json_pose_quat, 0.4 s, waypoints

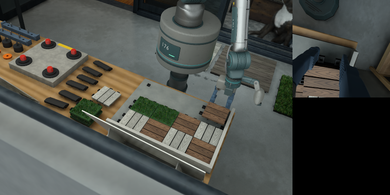R 307 478 56, -2 8 -100, -28 96 8, 55. Base. Camera 1240 804 919, -55 -48 -68, -71 70 8
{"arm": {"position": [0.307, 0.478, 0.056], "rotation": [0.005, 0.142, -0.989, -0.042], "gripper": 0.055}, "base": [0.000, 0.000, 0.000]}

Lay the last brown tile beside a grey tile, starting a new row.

{"arm": {"position": [0.309, 0.485, 0.029], "rotation": [-0.003, 0.136, -0.990, -0.042], "gripper": 0.046}}
